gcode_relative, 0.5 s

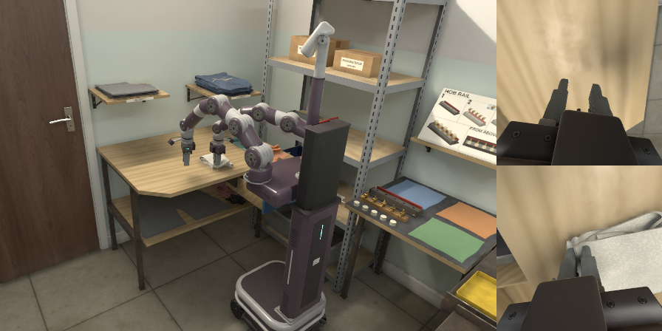R 549 81 842, 5 0 -100, 100 0 5, 11. L 564 277 889, 10 0 -100, -92 38 -9, 33. Base. Camera -1019 1168 1744, 69 -58 -43, -62 -78 6

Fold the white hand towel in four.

T1 G91 G1 X1.1 Y-4.3 Z17.1 A0.0 B-0.6 C0.0 S5.8
T2 G91 G1 X-0.5 Y-0.1 Z0.3
